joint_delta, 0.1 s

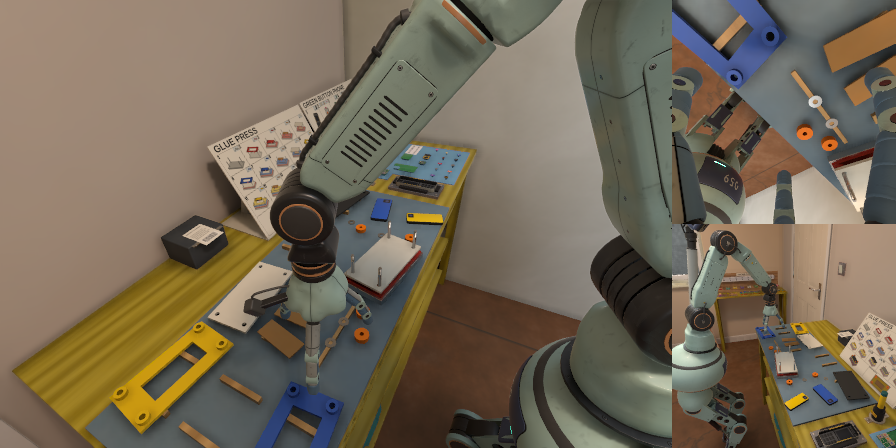R joints -20 12 121 -5 38 91, 359 133 123, 0 0 -100, 39 -92 0, 142, tips 0 -83 146, 72 41 146, -71 41 147. Torso joints 243. Base. Camera 160 396 575, 43 -70 -58, -87 -49 -5

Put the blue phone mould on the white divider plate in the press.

R438530463496513772500t500500500i499500500m500500500 B500500500
